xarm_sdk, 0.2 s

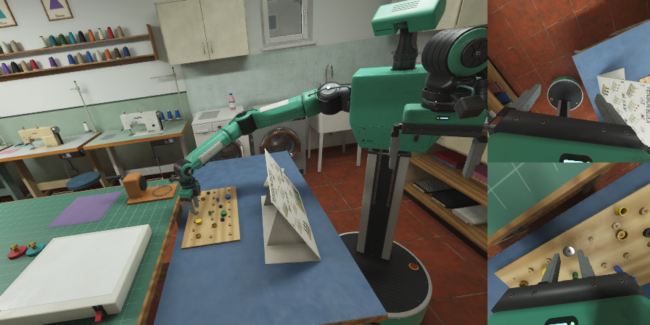R 528 -755 870, 0 0 -100, -97 -25 0, 34. L 609 50 1254, 0 0 -100, 0 -100 0, 110. Base. Camera 1142 -34 1511, -75 -50 -44, -50 86 -12
right.set_servo_cartesian([527.9, -754.8, 870.2, 179.9, -0.1, -75.3])
right.set_gripper_position(266)
left.set_servo_cartesian([609.3, 50.3, 1253.5, -179.9, 0.1, 0.0])
left.set_gripper_position(850)
base.move(0.0, 0.0, 0.0)

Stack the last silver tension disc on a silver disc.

right.set_servo_cartesian([528.1, -756.8, 857.5, 179.9, -0.2, -75.2])
left.set_servo_cartesian([609.6, 50.3, 1253.2, -179.9, 0.0, 0.0])
